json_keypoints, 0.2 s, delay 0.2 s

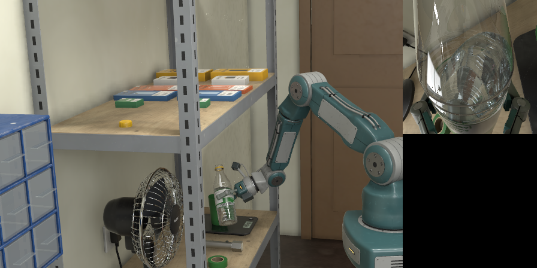R 475 -418 140, 91 7 -41, -21 -77 -60, 57. Camera 497 1683 862, 2 -97 -23, -100 -1 -4
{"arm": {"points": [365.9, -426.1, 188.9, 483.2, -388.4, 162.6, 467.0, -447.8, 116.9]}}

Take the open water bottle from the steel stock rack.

{"arm": {"points": [366.3, -430.2, 173.9, 481.8, -387.3, 151.7, 464.4, -429.0, 96.1]}}
